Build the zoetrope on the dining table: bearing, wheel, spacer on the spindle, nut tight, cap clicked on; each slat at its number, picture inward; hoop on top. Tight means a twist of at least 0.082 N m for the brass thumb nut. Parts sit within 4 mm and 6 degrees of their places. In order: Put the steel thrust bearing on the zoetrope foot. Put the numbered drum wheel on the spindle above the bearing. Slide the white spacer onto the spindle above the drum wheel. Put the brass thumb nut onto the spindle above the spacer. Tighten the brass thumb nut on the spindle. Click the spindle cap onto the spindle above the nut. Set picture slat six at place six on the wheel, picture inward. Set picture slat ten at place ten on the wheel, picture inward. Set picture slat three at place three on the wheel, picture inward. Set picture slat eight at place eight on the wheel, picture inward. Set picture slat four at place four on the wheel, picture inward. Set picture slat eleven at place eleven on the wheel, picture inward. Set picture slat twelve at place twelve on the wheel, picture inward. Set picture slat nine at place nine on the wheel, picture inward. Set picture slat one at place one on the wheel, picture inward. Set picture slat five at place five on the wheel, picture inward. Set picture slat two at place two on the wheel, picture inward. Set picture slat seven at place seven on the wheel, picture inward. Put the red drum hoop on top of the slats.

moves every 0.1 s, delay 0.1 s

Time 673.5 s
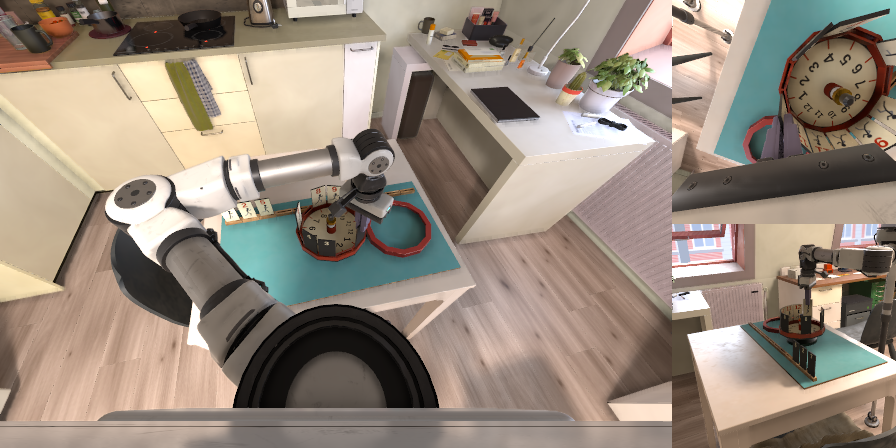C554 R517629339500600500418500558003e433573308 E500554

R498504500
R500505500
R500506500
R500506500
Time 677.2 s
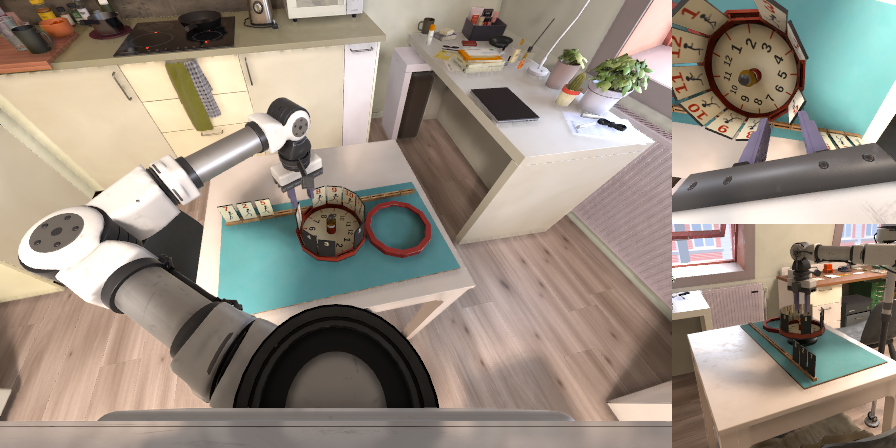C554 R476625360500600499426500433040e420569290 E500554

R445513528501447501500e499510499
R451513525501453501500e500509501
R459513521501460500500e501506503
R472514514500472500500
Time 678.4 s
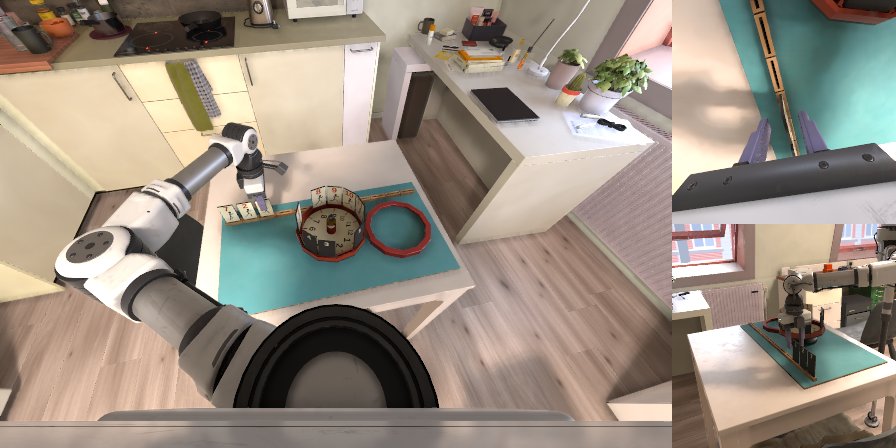C554 R444647376500600500521500402040e421580290 E500554

hold
R500501500500500500484
R500503500500500500460
R500503500
hold
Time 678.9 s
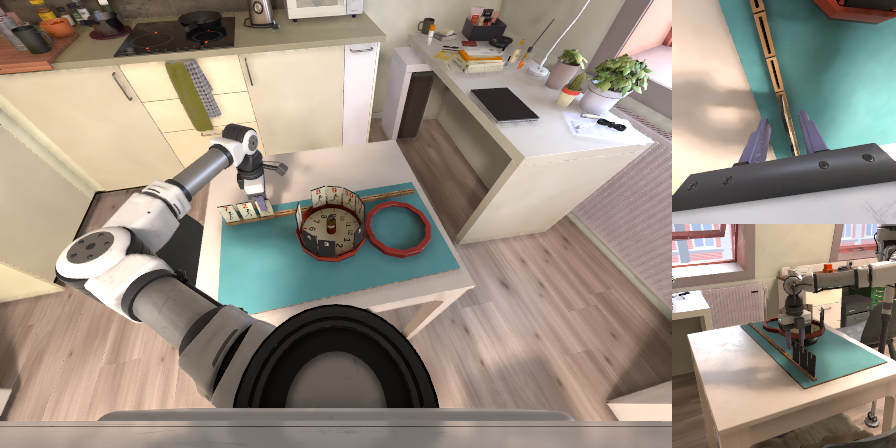C554 R444648376500600500521500402039e421581290 E500554

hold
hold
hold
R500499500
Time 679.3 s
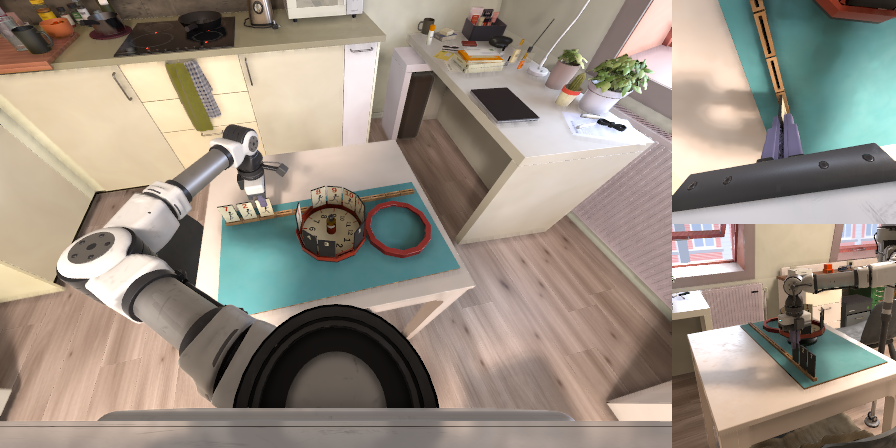C554 R444648376500600500521500402002e421581290 E500554

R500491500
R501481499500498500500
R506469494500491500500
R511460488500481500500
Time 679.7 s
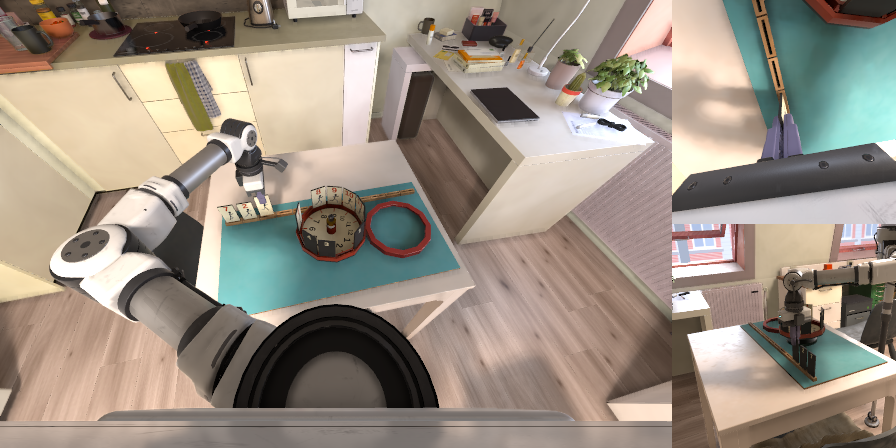C554 R444643376500600500524500403002e420579290 E500554

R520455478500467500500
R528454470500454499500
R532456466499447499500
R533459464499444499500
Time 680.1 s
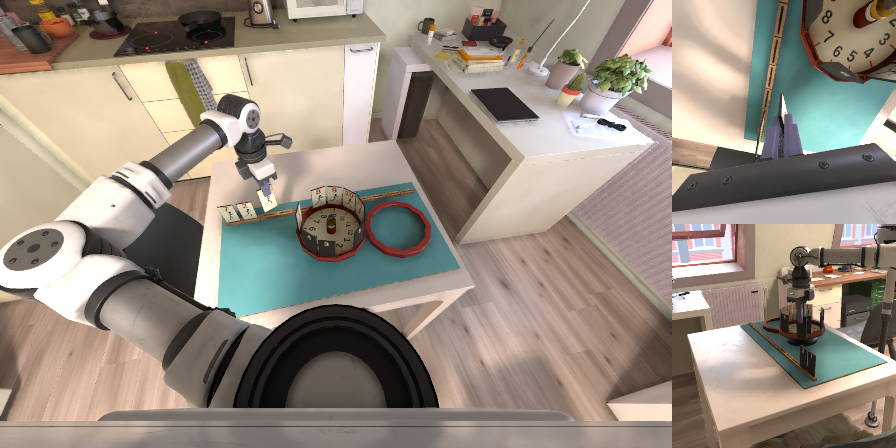C554 R454624366500600501570501429003e418569284 E500554

R534463464499443500500
R533467464499444500500
R530476468499449499500
R526488472500457499500
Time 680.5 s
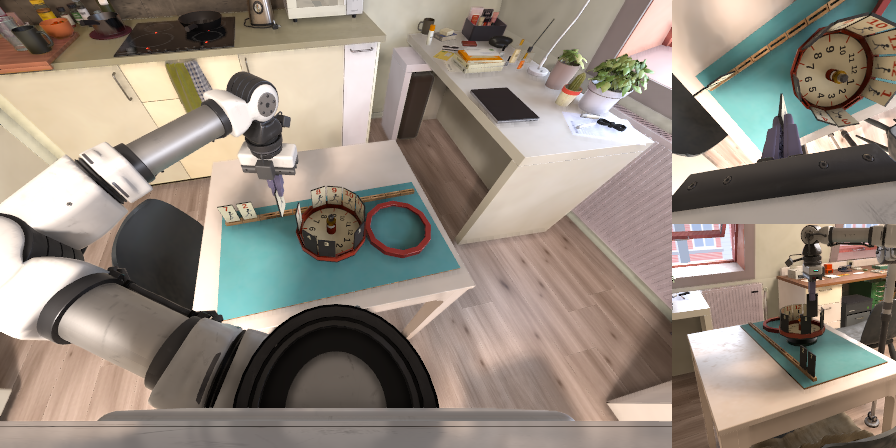C554 R467609351499600500600501502002e417557278 E500554

R519504481500469499500
R511520488500481499500
R505538495499491499500
R502549498
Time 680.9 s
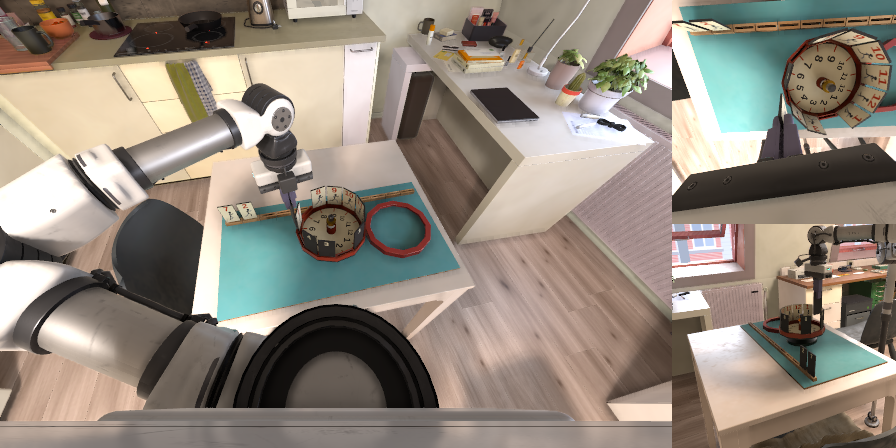C554 R474613343500600500591500541002e417552274 E500554

R501543500500500500500
R500529500
R500513500
R500504500
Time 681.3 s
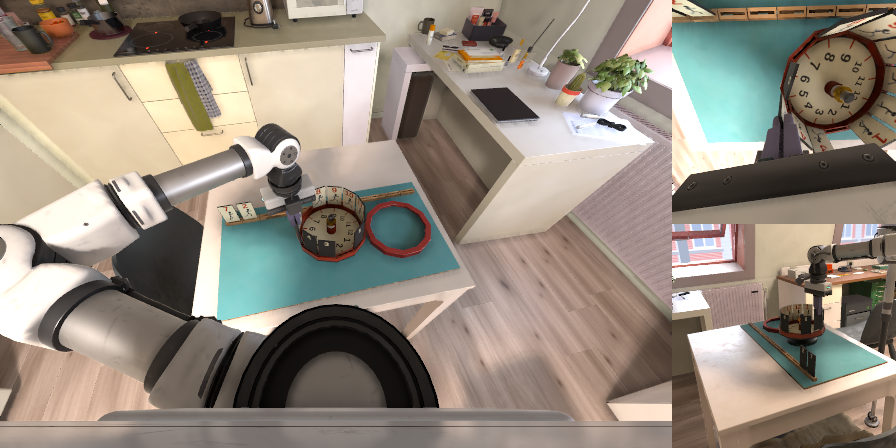C554 R475629343500600500591500541002e416559276 E500554

hold
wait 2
R500500501
R502501502
R503503503
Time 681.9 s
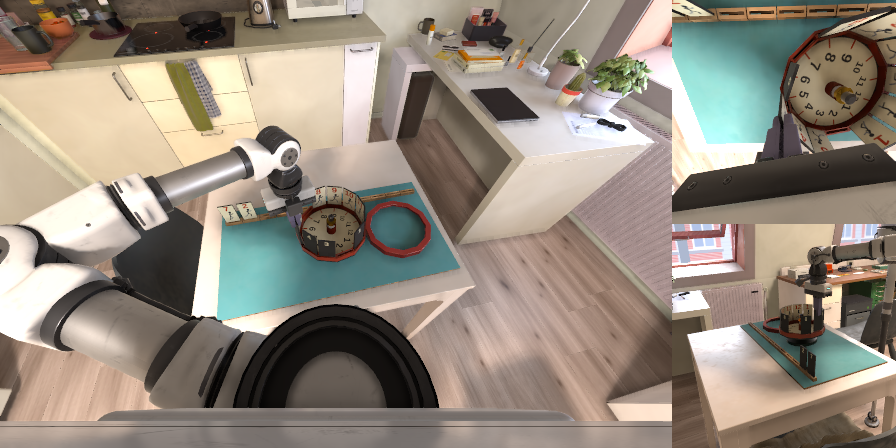C554 R475629343500600500591500541002e416560276 E500554

R503504503
R502505502
R501505501
R500506500
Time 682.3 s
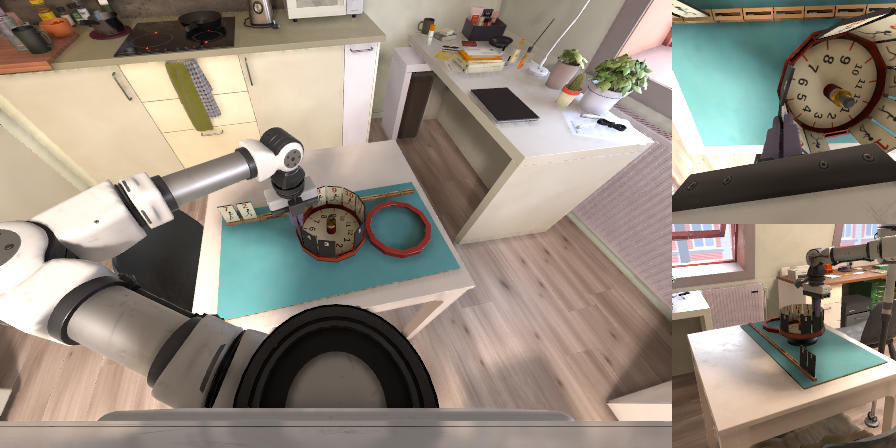C554 R476631344500600500591500541002e416561278 E500554

R500506500
R500506500
R500507500
R500509500
